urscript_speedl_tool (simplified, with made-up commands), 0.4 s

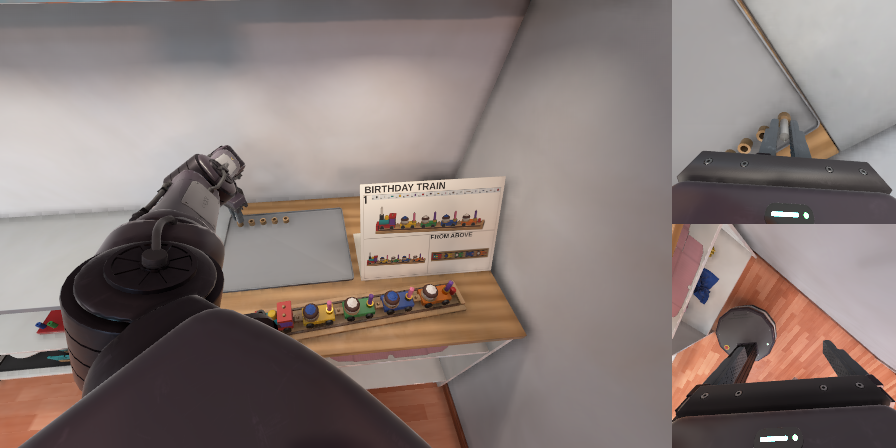R 409 448 -167, 0 100 0, 74 0 -67, 110. L -355 679 637, 0 100 0, -82 0 58, 15. Base. Head 42 48. Camera 720, 0 74 67, 100 0 0

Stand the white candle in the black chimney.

right: speedl(in_tool([0.000, 0.000, 0.000, 0.00, 0.00, 0.00]), a=5)
right: rq_move(0)
left: speedl(in_tool([-0.001, 0.001, 0.001, 0.00, 0.00, 0.00]), a=5)
left: rq_move(238)
set_base([0.000, 0.000, 0.000])
set_head([0.00, 0.00])
